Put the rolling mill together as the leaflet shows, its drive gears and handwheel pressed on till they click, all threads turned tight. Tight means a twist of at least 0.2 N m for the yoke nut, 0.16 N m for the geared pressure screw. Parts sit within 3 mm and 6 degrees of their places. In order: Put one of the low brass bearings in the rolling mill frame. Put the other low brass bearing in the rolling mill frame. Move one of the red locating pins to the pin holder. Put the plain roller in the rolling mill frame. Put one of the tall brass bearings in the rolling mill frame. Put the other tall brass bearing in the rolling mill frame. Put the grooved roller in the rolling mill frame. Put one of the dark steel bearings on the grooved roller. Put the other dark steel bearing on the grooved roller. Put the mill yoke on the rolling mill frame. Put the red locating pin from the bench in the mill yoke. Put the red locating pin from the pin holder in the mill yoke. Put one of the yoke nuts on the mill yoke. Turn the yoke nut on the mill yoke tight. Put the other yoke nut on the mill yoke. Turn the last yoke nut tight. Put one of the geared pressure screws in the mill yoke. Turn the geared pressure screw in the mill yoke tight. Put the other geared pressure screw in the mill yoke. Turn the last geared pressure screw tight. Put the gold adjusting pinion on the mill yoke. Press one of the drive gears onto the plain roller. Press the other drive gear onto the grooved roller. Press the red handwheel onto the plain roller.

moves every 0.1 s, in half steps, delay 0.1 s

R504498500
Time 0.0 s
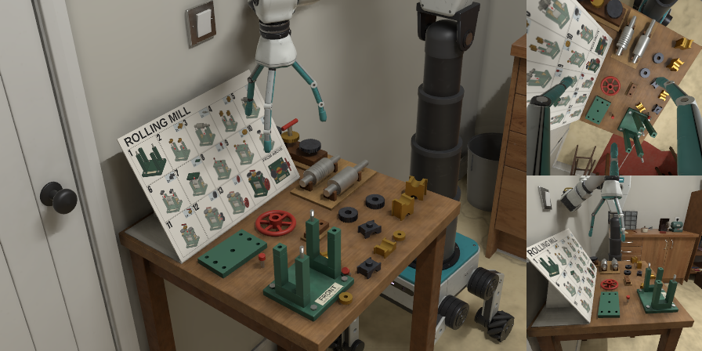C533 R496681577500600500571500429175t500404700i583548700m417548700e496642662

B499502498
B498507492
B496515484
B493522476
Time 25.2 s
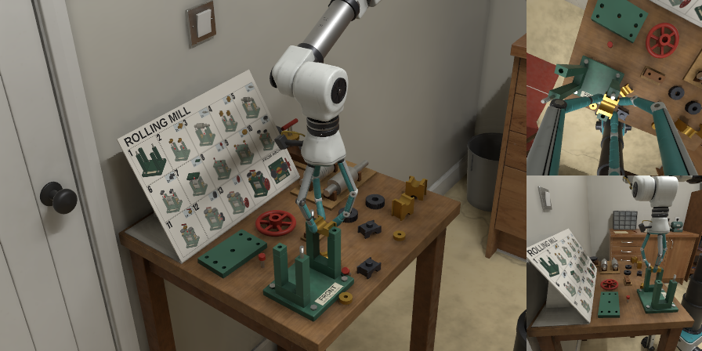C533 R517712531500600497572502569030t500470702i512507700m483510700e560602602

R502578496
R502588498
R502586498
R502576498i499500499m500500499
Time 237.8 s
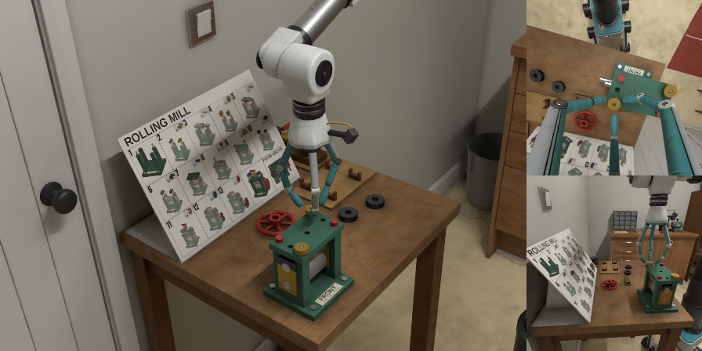C533 R511704533500600499418500443037t500476700i522513699m479512699e558599600

hold
hold
hold
Rt500506500i495497500m504497500
Rt500511500i491494500m509495500
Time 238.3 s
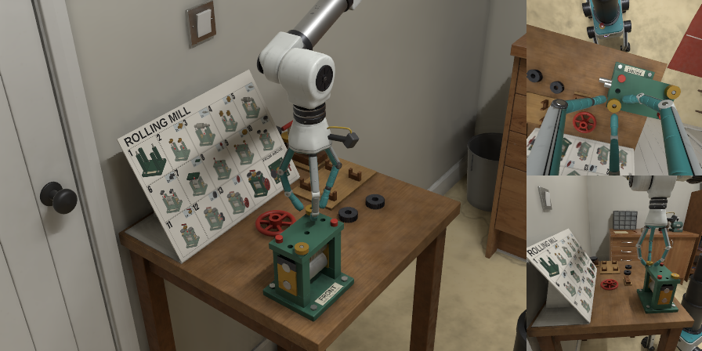C533 R511705533500600500418500443034t500477700i521512699m480512699e558599600

R500498496t500511500i490494500m510494500
Rt500503499i496498499m504498499
Rt500507496i491495495m508495496
Rt500512495i486492494m513492494
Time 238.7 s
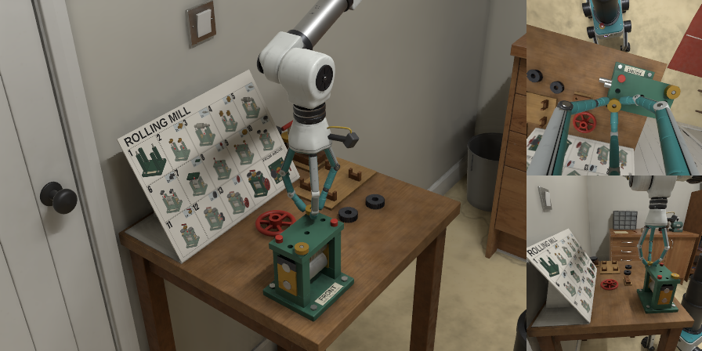C533 R511705533500600500418500443022t500483699i515509699m485509699e558599600

Rt500509497i489494496m510494496
Ri490494497
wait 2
R500496498500512500500
R500498498500528500500
R500498498500556500500
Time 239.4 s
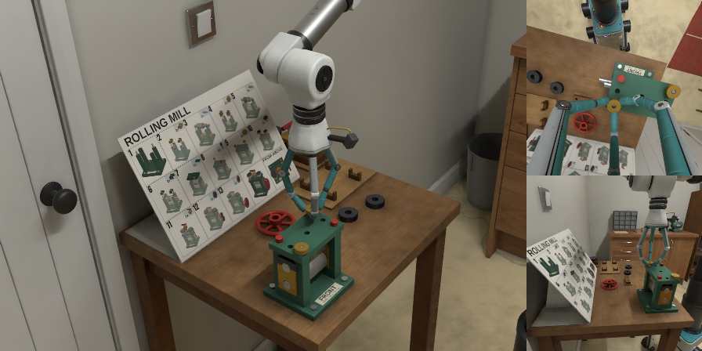C533 R511705533500600499415500447021t500483699i515508699m486509699e558599600

R502498496502584500500
R502498496502616500500e498496500
R502498496502638500500i490494496m507493497
R502498496500652500500
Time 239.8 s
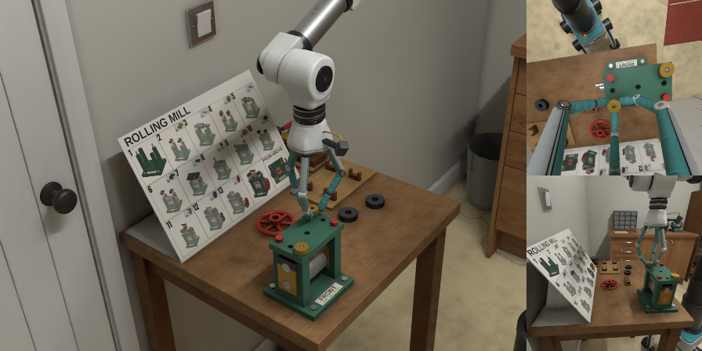C533 R511705533500600500400500498021t500483699i515508699m486509699e558599600

R502498496500660500500
R502498498500662500500t500510497i489494496m509492496
R502498498500664500500t500511497i488493496m511491496
R500498496500662500500t500512496i486491495m513490495
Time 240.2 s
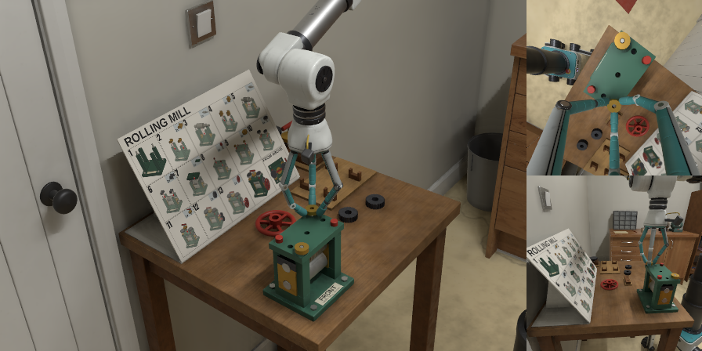C533 R511705533500600500425500567021t500483699i515508699m486509699e558599600

R500498496500664500500t500513495i485491494m513489494
R500496496500664500500t500513496
R500496496502664500500t500512496i486490494
R502496496502662500500
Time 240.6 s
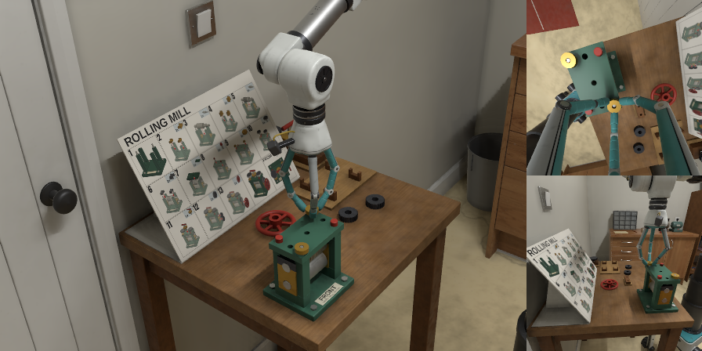C533 R511705533500600500515500599021t500484698i514509699m485509699e558599600

R502498496500662500500
R500498496500664500500
R500498496500664500500
R500496496500664500500
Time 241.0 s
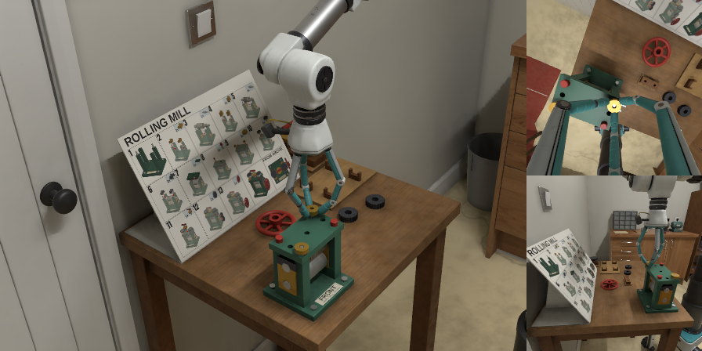C533 R511705533500600500585500552021t500484698i515508699m486509698e558600600

R500496496500664500500
R500498498500664500500e491450483
R500498498500662500500
R500496498502662500500m512488495
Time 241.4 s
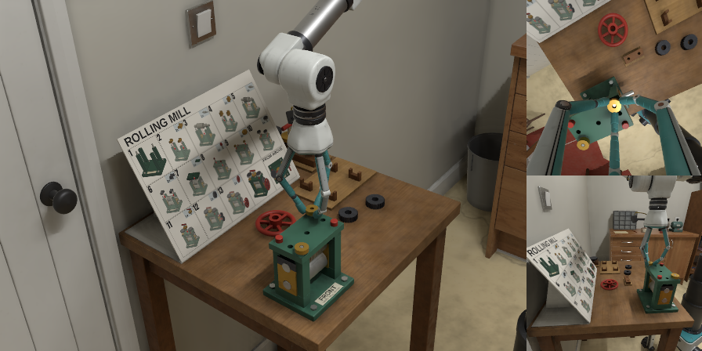C533 R511705533500600499595500468021t500484698i515508699m486509698e557595598

R500496498502664498500
R500496498500664498500
R500498498500664500500e498486496
R502498498500664500500
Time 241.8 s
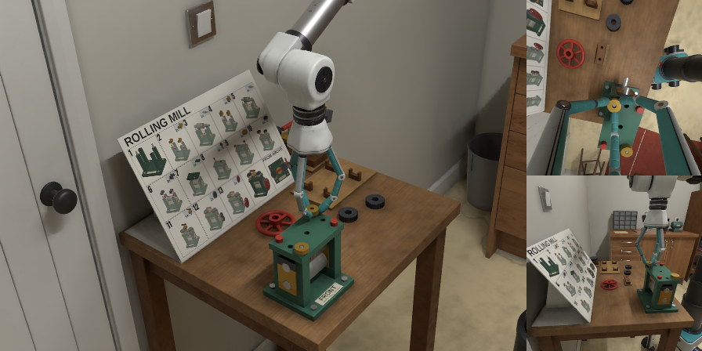C533 R511705533500600500536499407021t500484698i515508699m486509698e557592597

R502498498502656500500i484491494m511487494
R502498498500626500500
R500496498500588500500
R502496498500550500500t500510497i488492495m509490496
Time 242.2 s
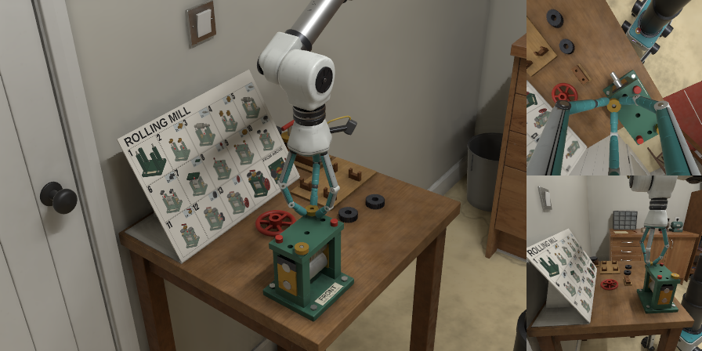C533 R511705533500600500465500406021t500483699i515508699m486508698e556590596

Rt500508498i491494497m506492497
Rt500509498
hold
R502498498500502500500
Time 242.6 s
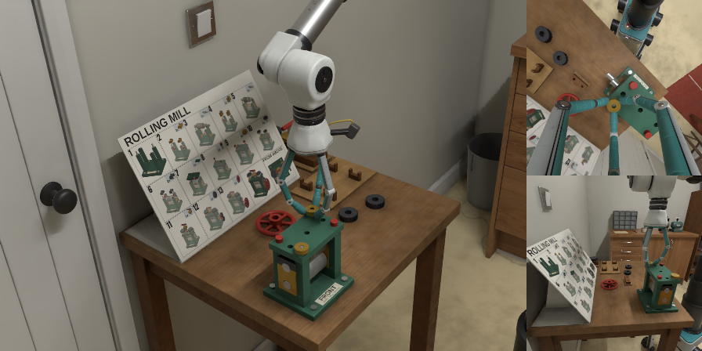C533 R511705533500600500456500410022t500483699i515508699m485508698e556590596

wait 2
R502498498500498500500t500507498i493495498m505494498
R500498498500496500500t500502499i498498499m502498499
R500498498500488500500t500499500i501500500m499500500
R502498498500478500500t500499500i501501500m499501500
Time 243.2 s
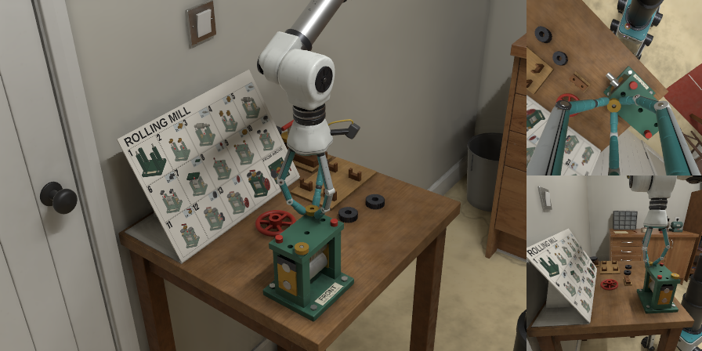C533 R511705533500600499456500410023t500482699i516508699m485508699e556590596

R502498498500454500500t500498500i501501500m498501500
R502498498500426500500t500498500i502501500m498501500
R502496496500394500500t500496500i503501500m497501500e504506506
R500496496500366502500m497501500
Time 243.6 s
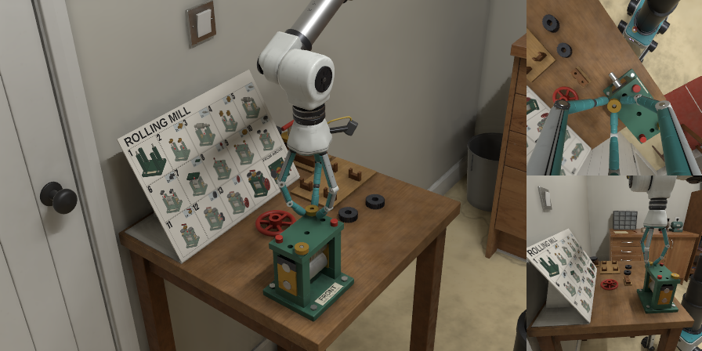C533 R511705533501600499482500402028t500480699i518510699m483509699e557591597

R500496496500350502500i502501500m498502500
R500498496500340502500t500499500i501501500
R502498498500336500500i501501500m499501500
R502498498500336500500t500499500e502512504
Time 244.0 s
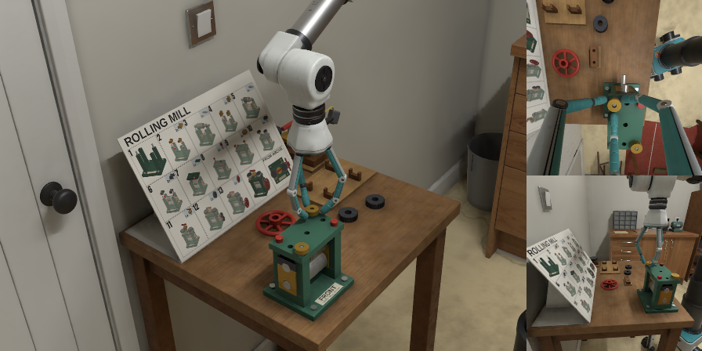C533 R511705533500600499557499418034t500477699i520511699m480511699e557593598

R502498498500336500500
R500498498500336502500
R502498496500336502500m500501500
R502498498500336502500
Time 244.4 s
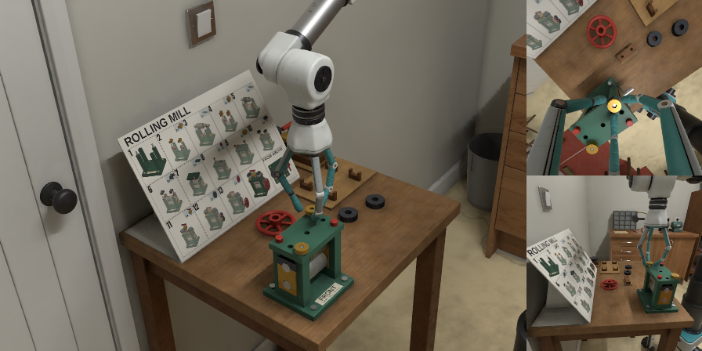C533 R511705533501600500600499492035t500476699i521512699m479511699e557595598

R502498498500336500500e504510506
R502498498500334500500
R500498496500334500500
R500498496500334502500
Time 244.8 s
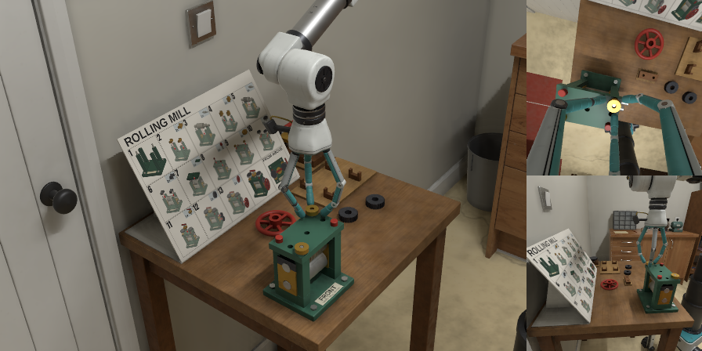C533 R511705533501600500569500572035t500476699i521512699m480512699e558596599

R502498498500336502500
R502498498500336500500
R502498496500336500500
R500498496500336500500
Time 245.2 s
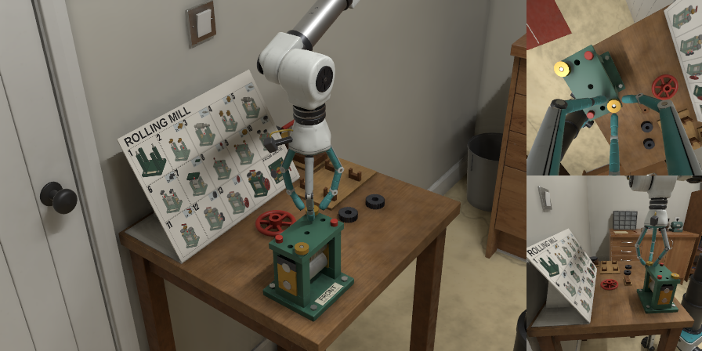C533 R511705533500600500488500599035t500476699i521512699m480512699e558598600

R500498496500336500500
R502498498500336500500e500498502
R502498498500336500500
R502496498500334500500
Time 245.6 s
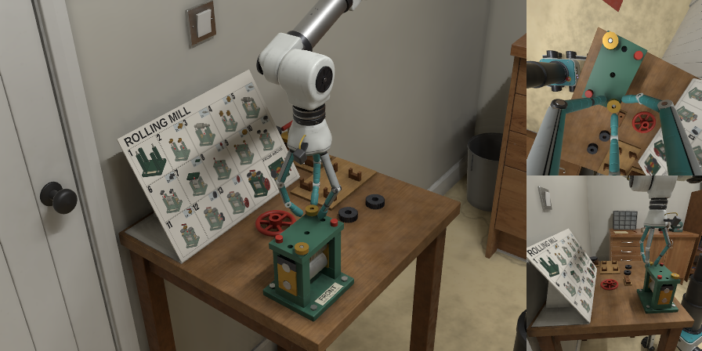C533 R511705533500600500416500554035t500476699i521512699m480512699e558598600

R502498496500334500500
R502498498500342500500
R502498498500374500500e500502504
R502498498500412500500
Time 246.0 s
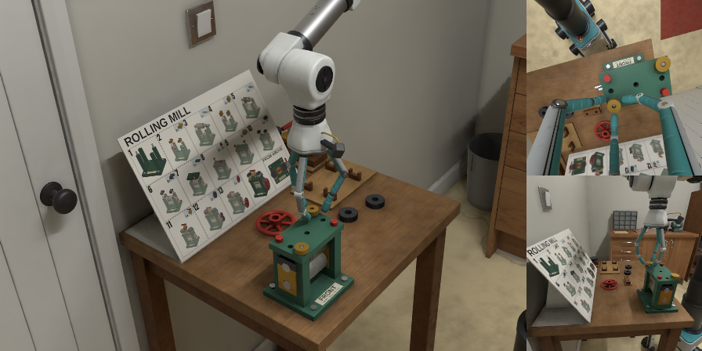C533 R511705533500600500405500470035t500476699i521512699m480512699e558599600

R500498496500450500500
hold
R500498498500490500500
hold
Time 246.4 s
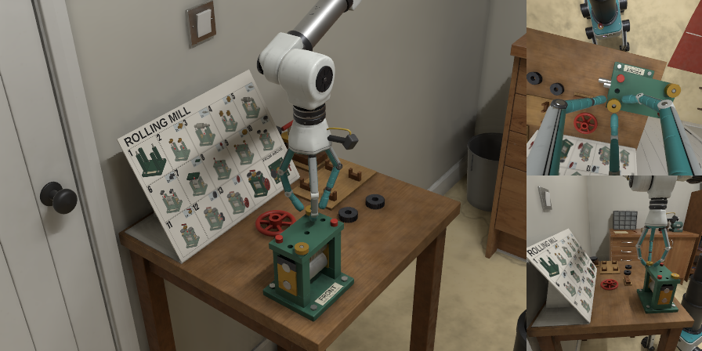C533 R511705533500600500417500444035t500476699i521512699m480512699e558599600

R502498498
hold
Rt500502500i498499500m501499500
Rt500508500i493496500m506496500
R502496498500502500500t500501500i498499500m501499500
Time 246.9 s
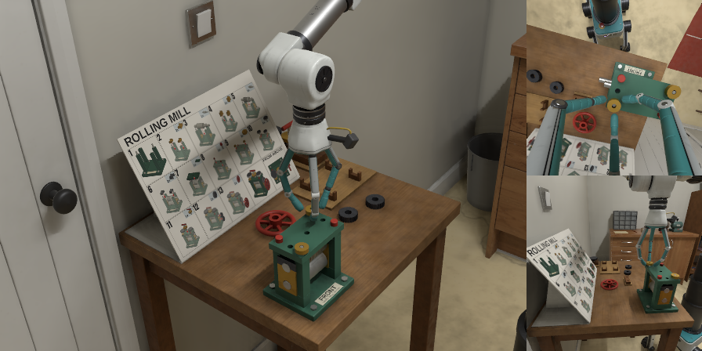C533 R511705533500600500418500443033t500477699i520511699m480512699e558599600

R502496498500504500500t500505499i492496498m507496499
R502496496500508500500t500499500i497499500m502499501
R502498496500516500500t500499501i501501501m503498501
R502498498502528500500t500502499i497499499m502499499
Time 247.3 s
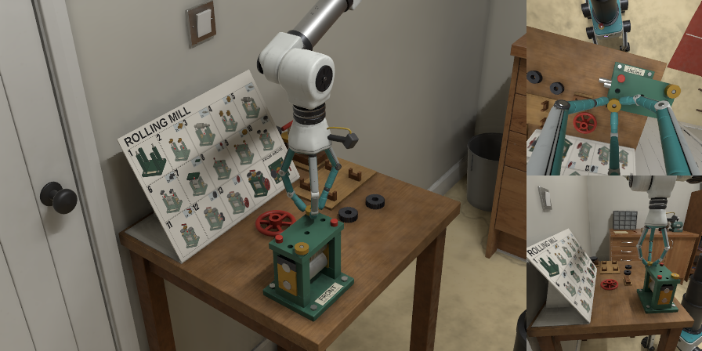C533 R511705533500600499417500444024t500481699i516509699m485509699e558599600

R502498498502552500500t500508497i490495496m509495496
R502498498502580500500t500513496i484491494m515491494
R502498498500610500500t500507498i488494496m510493496
R502498498500636500500i488495496e500496502
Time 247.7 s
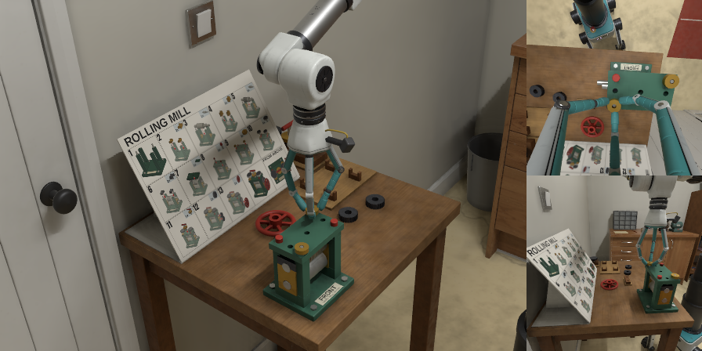C533 R511705533500600500406500465021t500483698i515507699m486510699e558599600

R502498498500650500500i488496496m509492496
R502498498500658500500
R502498498500662500500t500507498i486495495m511491495
R502498498500664500500t500509498i484494495m513490495
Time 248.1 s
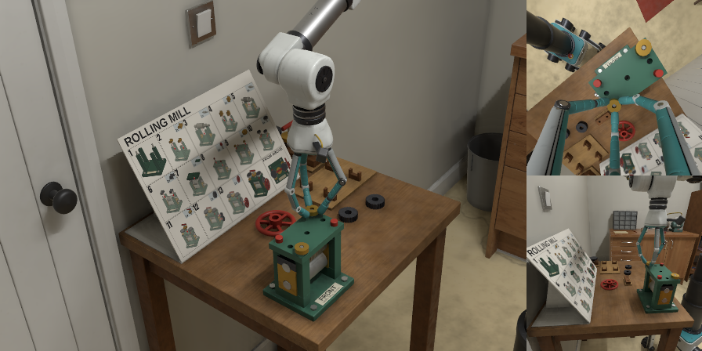C533 R511705533500600500413500549021t500483698i515507699m486509699e558598600

R502498498500664500500t500510497i482493494m514489494
R502498496502664500500i482494494
R504498496502662500500
R504498496500662500500
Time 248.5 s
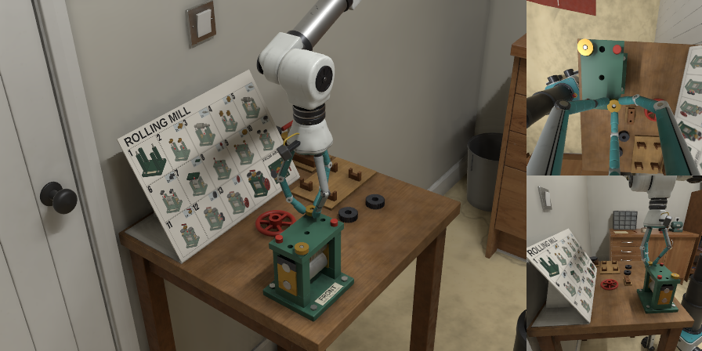C533 R511705533500600500482500598021t500483698i515507699m486509699e558598600

R504498496500662500500
R504498496500664500500
R502498496500664498500
R502498496500664498500
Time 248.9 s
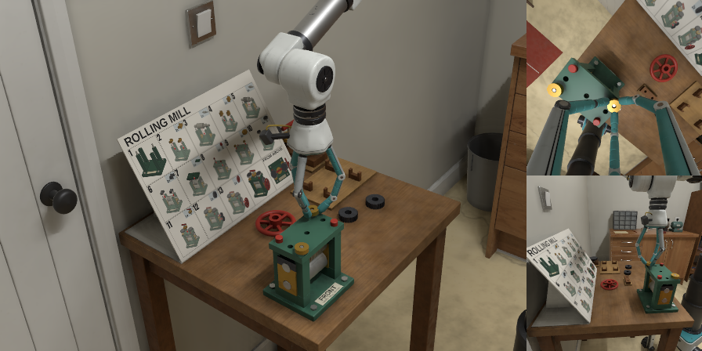C533 R511705533500600500564500577021t500483698i515508699m486509699e558599600

R502498496500664500500
R502498496500664500500
R502498496502662500500
R502498496500662500500e489452481
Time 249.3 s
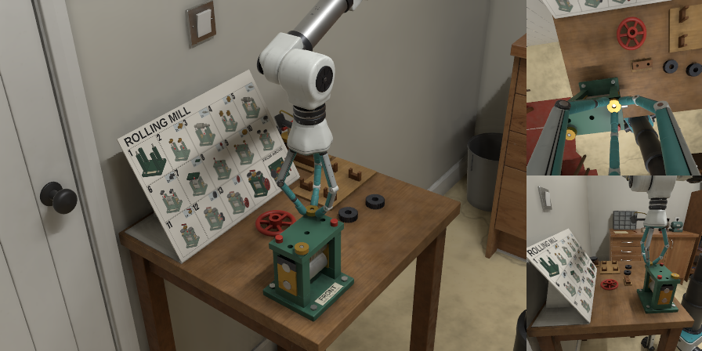C533 R511705533500600500600500500021t500483698i514508699m486509699e559599600

R502498496500662500500
R500496496500664500500i482495494m515491494
R500498496500664498500
R500498496500664498500
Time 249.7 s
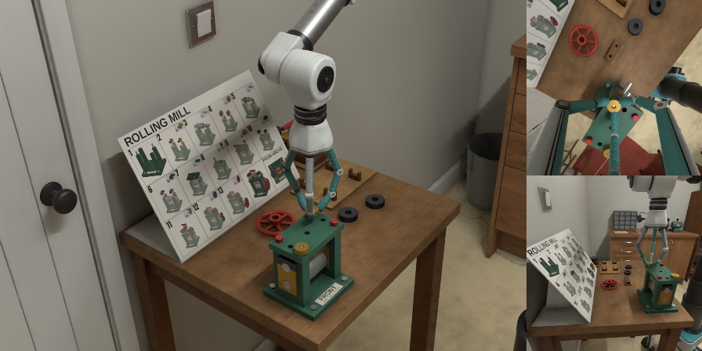C533 R511705533500600500572500431021t500483698i514508699m486509699e557593598

R500498496500664500500e497486492
R500498496502658500500
R500498496500626500500
R500496498500588500500
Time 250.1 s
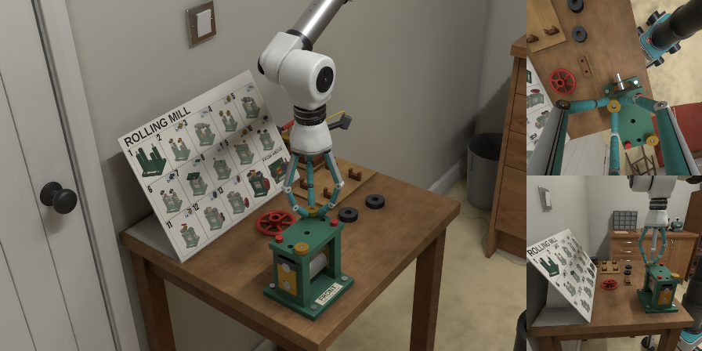C533 R511705533500600500484500401021t500483698i514508699m486509699e556590596

R500498498500550500500
hold
Rt500508498i485497495m513492495
Rt500507498i487498496m511493496
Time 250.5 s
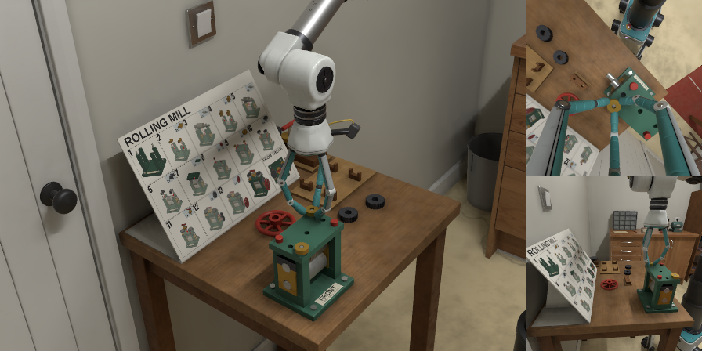C533 R511705533500600500456500410021t500483698i514508699m486509699e556590596

Rt500508498i485497495m513492495
Rt500507498i487497496m511493496
Rt500506499i489497497m509494497
R502498498500498500500t500502499i496499499m503498499
R502498498500496500500t500499500i501500500m499500500
R502498498500490500500t500499500i501501500m499501500
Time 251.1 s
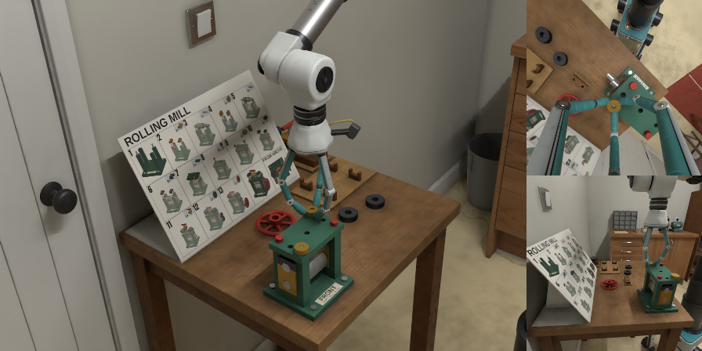C533 R511705533500600500456500410023t500482698i515509699m485509699e556590596

R500498498500480500500t500498500i501501500m499501500
R502498498500454500500t500498500i502501500m498501500
R502498498500426500500t500497500i502501500m498501500
R502498496500392500500t500498500i503502500m497501500
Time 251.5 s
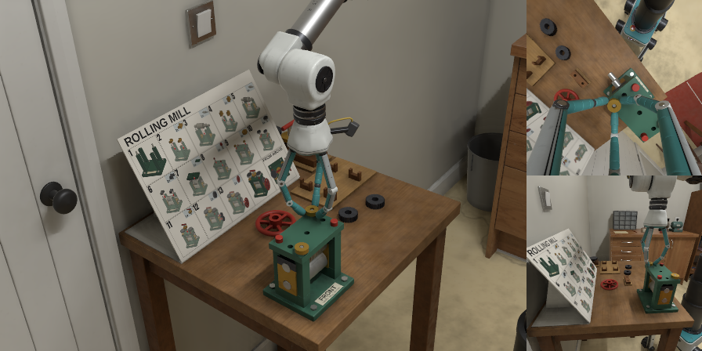C533 R511705533500600500475500403028t500479698i518510699m482511699e557591597

R502498496500366500500t500498500i503502500
R500498496500348500500t500498501m498501500e503514508
R500498498500340502500
R502498498500338502500m499501500
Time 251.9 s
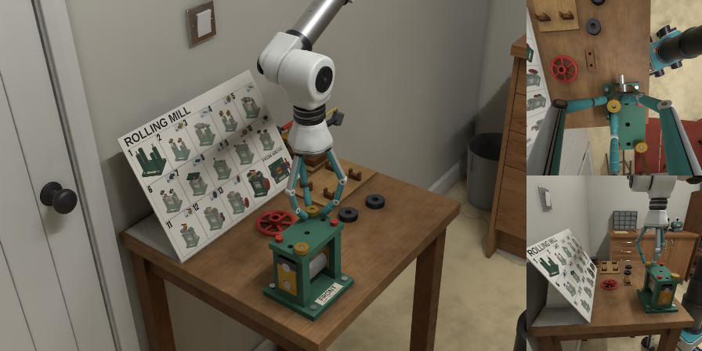C533 R511705533500600500548500412034t500477699i520512699m480512699e557593597

R502498496500336500500e504508506
R502498498500336500500
R500498496500336500500t500499500
R500498498500336502500
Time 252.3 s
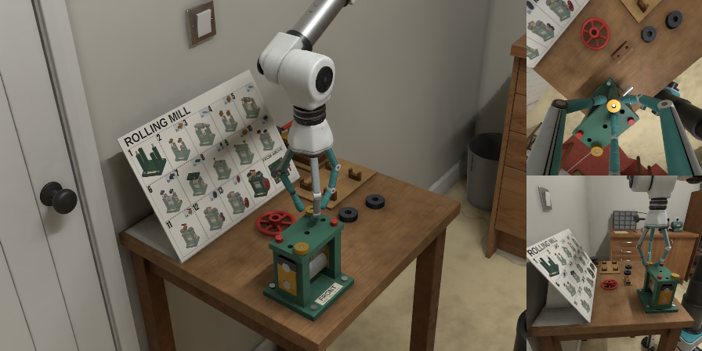C533 R511705533501600500598499481035t500476699i520512699m479512699e557594598

R502498498500336502500
R502498498500334500500e504510506
R502498496500334500500
R500498496500334500500
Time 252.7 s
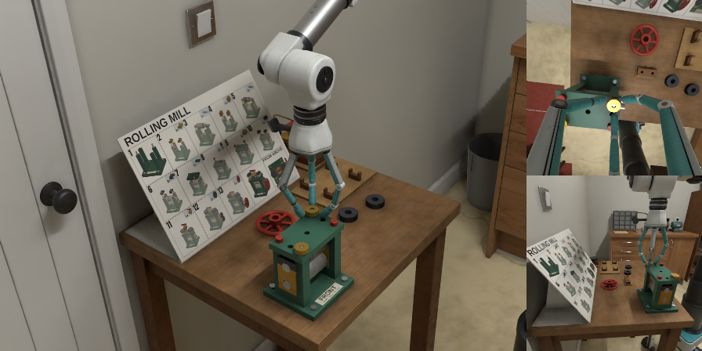C533 R511705533500600500583500555036t500475699i520512699m479512699e558596599

R500498496500336500500e504508506
R502498498500336500500
R502498498500336500500
R502498498500336500500
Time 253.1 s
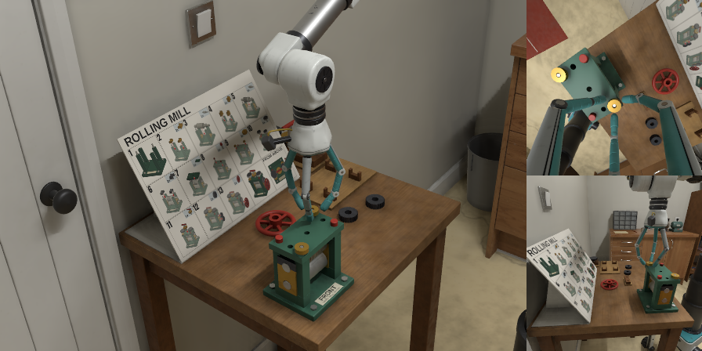C533 R511705533500600500510500600036t500475699i520512699m479512699e558597599

R502498498498336500500
R502498496498336500500e504504506
R502498496500334500500
R500498496500334502500
